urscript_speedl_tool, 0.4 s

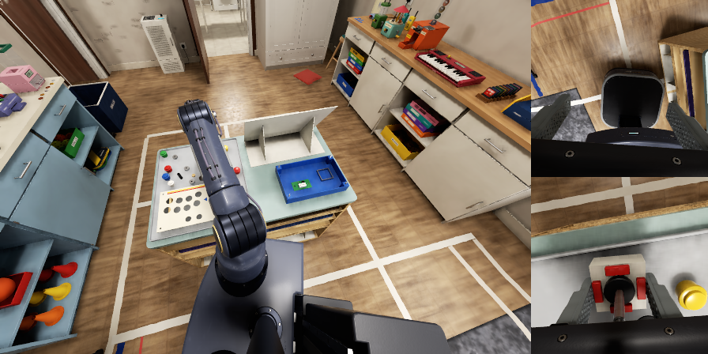R -311 715 686, 0 100 0, 99 0 16, 55. L -465 379 -148, 0 100 0, 12 0 99, 110. Base. Head -83 57. Camera 755, 0 84 55, 100 0 0

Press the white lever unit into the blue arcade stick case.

speedl(in_tool([-0.123, 0.047, -0.070, 0.00, 0.00, -0.02]), a=5) # right
rq_move(150) # right
speedl(in_tool([0.000, -0.001, 0.000, 0.00, 0.00, 0.00]), a=5) # left
rq_move(0) # left
set_base([0.000, 0.000, 0.000])
set_head([0.00, 0.00])
